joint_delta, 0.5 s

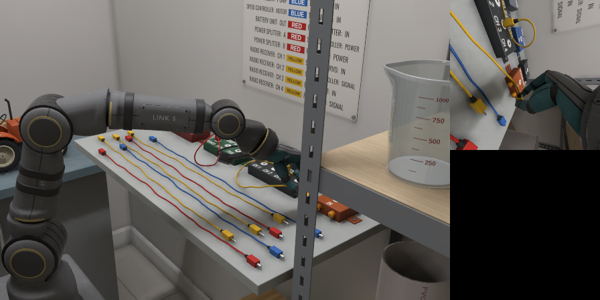R joints 33 6 3 91 -4 30 -39, 504 -281 62, 9 -55 -83, 100 2 10, 0, tips 13 31 104, 15 50 105, 6 36 58. Torso joints 323. Base. Camera -134 -864 511, 56 73 -39, 80 -61 0

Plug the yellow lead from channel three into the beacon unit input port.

R551622482260691673648500t502514495i501487495m500500496 B500500500
